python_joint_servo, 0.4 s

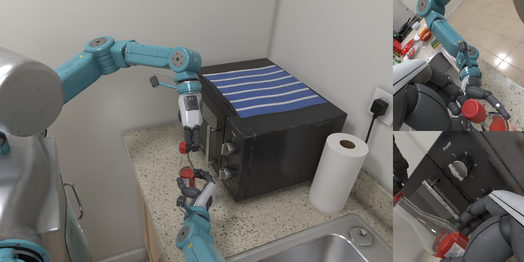R joints 87 26 -117 104 -62 -30 -132, 452 100 1038, -19 98 -11, 98 19 -1, 38, tips 13 18 124, 21 71 125, 4 73 125. L joints 111 41 -92 95 128 -70 -45, 452 106 1151, 0 0 -100, 11 99 0, 8, tips 8 -38 121, 22 -62 124, 5 -59 123. Torso joints 341. Camera 210 -517 1672, 32 75 -58, 93 -37 3
right.servo_j([1.517, 0.451, -2.049, 1.809, -1.090, -0.517, -2.304])
right.gripper.move(0.038)
right.move_thumb(0.013, 0.018, 0.124)
right.move_index(0.021, 0.071, 0.125)
right.move_middle(0.004, 0.073, 0.125)
left.servo_j([1.937, 0.714, -1.599, 1.651, 2.227, -1.220, -0.783])
left.gripper.move(0.008)
left.move_thumb(0.008, -0.038, 0.121)
left.move_index(0.022, -0.062, 0.124)
left.move_middle(0.005, -0.059, 0.123)
torso.move(0.341)

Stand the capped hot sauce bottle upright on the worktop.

right.servo_j([1.499, 0.462, -2.017, 1.774, -1.230, -0.452, -2.180])
right.gripper.move(0.024)
right.move_thumb(0.019, 0.048, 0.116)
right.move_index(0.020, 0.055, 0.121)
right.move_middle(0.004, 0.062, 0.122)
left.servo_j([1.907, 0.675, -1.560, 1.595, 2.273, -1.329, -0.933])
left.gripper.move(0.000)
left.move_thumb(0.017, -0.057, 0.114)
left.move_index(0.021, -0.046, 0.119)
left.move_middle(0.005, -0.054, 0.122)
